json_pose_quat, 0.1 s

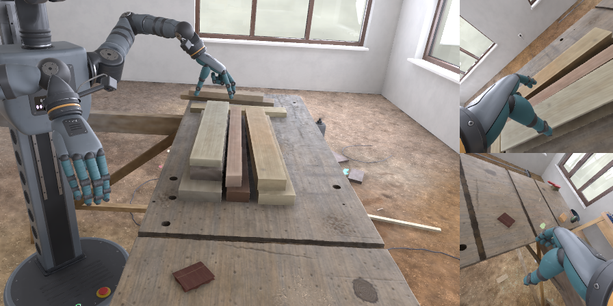R 500 -81 182, 0 1 -100, 100 -9 0, 86, tips 11 -5 124, 21 96 126, 4 96 126, -12 96 122, -28 96 107. L 228 481 207, 0 -1 -100, -71 -70 1, 96, tips 15 13 123, 24 -106 124, 6 -106 125, -10 -41 66, -21 -40 59. Camera 1111 -329 553, -63 65 -43, 70 72 5
{"right": {"position": [0.500, -0.081, 0.182], "rotation": [0.003, -0.737, -0.676, -0.001], "gripper": 0.086, "thumb": [0.011, -0.005, 0.124], "index": [0.021, 0.096, 0.126], "middle": [0.004, 0.096, 0.126], "ring": [-0.012, 0.096, 0.122], "little": [-0.028, 0.096, 0.107]}, "left": {"position": [0.228, 0.481, 0.207], "rotation": [0.003, 0.922, -0.386, 0.000], "gripper": 0.096, "thumb": [0.015, 0.013, 0.123], "index": [0.024, -0.106, 0.124], "middle": [0.006, -0.106, 0.125], "ring": [-0.010, -0.041, 0.066], "little": [-0.021, -0.040, 0.059]}}

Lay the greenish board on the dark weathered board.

{"done": true}
